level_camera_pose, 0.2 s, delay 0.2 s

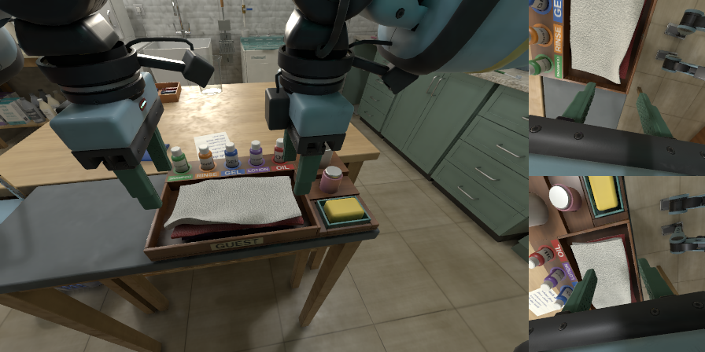R 46 187 223, -1 100 5, 15 5 -99, 60. L -147 186 197, -1 100 5, 15 5 -99, 60. Base. Head -9 42. Camera 339, 0 67 74, 100 0 0
R512547306499600505515505401060 L463546299499600505515505401060 B500500500 E500500

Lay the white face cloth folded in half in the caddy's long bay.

R512544306500600500516500401060 L463544300499600499515500401060
